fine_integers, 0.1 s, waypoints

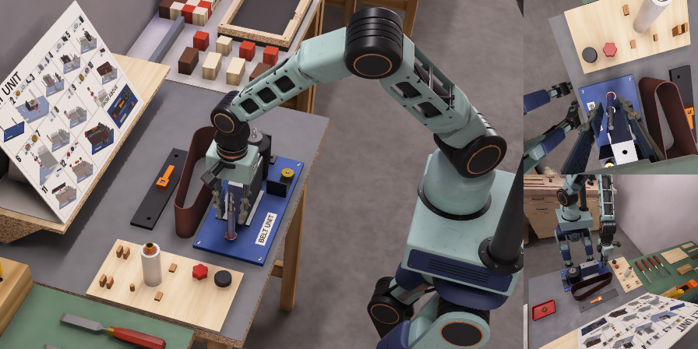R 478 106 94, 0 0 -100, 100 0 0, 35. Base. Camera 96 1234 1400, 19 -68 -71, -95 -30 3
47816,10582,9448,22170,22250,-34,3518,0,0,0

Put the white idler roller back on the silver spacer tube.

47980,10567,12707,22145,22209,-25,3523,33,45,4
